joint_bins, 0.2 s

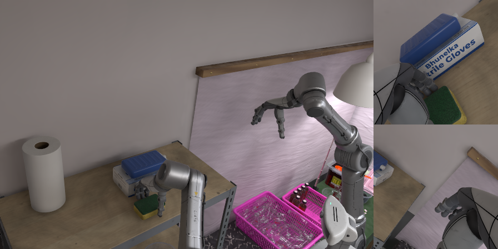R joints 165 33 -96 50 127 -107 53, 425 23 274, 0 0 -100, 100 0 0, 104, tips 9 -10 133, 25 112 135, 7 113 135, -11 113 131. L joints 139 96 -97 102 105 -88 34, 532 443 29, 0 0 -100, -100 0 0, 88, tips 10 1 134, 25 -103 135, 7 -103 135, -11 -104 131. Torso joints 929. Camera -140 947 805, 65 -60 -47, -63 -77 11

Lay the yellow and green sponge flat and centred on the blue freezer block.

128 128 128 128 128 128 128 255 128 128 128 128 128 128 128 128 128 128 128 128 127 130 128 131 127 130 129 205 128 127 128 128 129 128 128 129 128 128 128 128 128
